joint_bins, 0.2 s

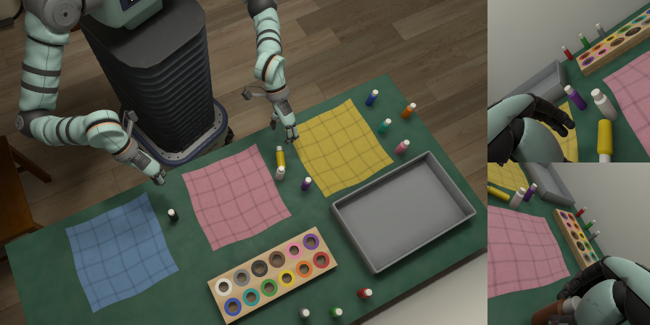R joints 17 46 3 122 78 -106 51, 457 -320 158, 0 0 -100, 99 17 0, 17, tips 13 23 104, 18 52 106, 3 53 106. L joints 47 14 -31 87 38 -86 70, 587 28 96, 8 -18 -98, -99 6 -9, 46, tips 13 -10 105, 18 -69 105, 4 -68 105. Torso joints 256. Base. Camera 861 -412 1152, -25 26 -93, 70 71 1

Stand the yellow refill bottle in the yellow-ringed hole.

128 128 128 128 128 128 128 7 128 128 128 128 128 128 128 128 128 119 122 132 131 109 134 150 145 128 128 128 128 128 128 128 128 128 128 128 128 128
